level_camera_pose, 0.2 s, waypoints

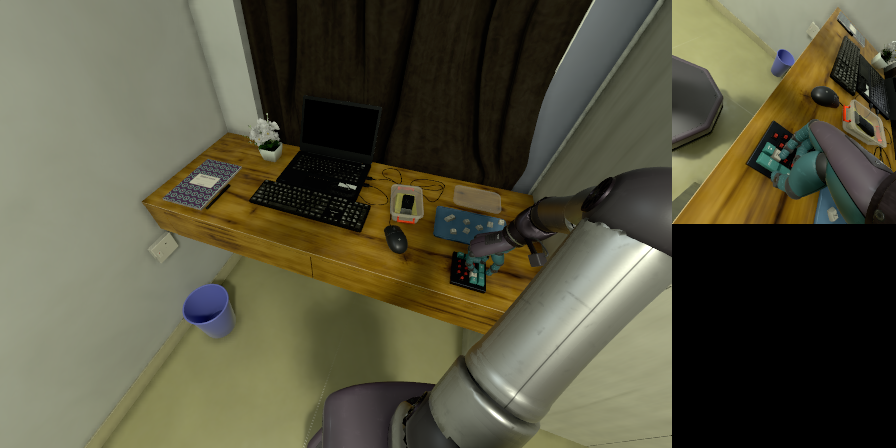R 402 647 422, 23 97 -8, -91 24 34, 9, tips 15 28 124, 15 63 124, 7 42 70, -10 39 64, -21 39 58. Base. Camera 694, 0 73 68, 100 0 0
R600662356523597492409524534009t500500500i500500500m500500500r500500500l500500500 B500500500

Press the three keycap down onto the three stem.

R601664355523597491409525534011t500499500i500503501m500500501r500501501l500501500
